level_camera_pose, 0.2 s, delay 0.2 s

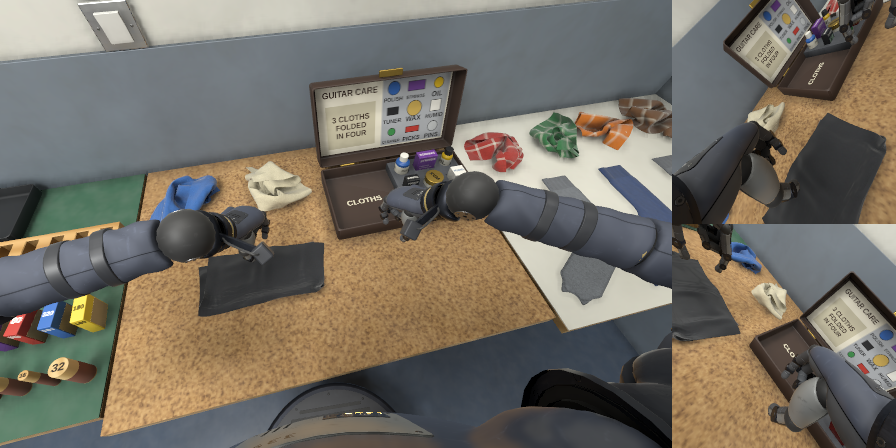R 129 534 365, -1 100 0, -59 0 81, 25, tips 15 19 124, 15 75 126, 6 43 74, -10 40 66, -21 39 59. L -164 535 321, -2 100 3, -30 2 -95, 26, tips 15 -19 124, 15 -75 126, 6 -44 74, -10 -40 66, -21 -39 59. Base. Head -8 55. Camera 627, 0 82 58, 100 0 0
R532633341499600500441500581025t500500500i500500500m500500500r500500500l500500500 L459634330498600503470502405026t500500500i500500500m500500500r500500500l500500500 B500500500 E500500

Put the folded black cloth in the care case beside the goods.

R519633341500600499424500565025i500499500 L459635325496600509445505416026t501500500 E499500
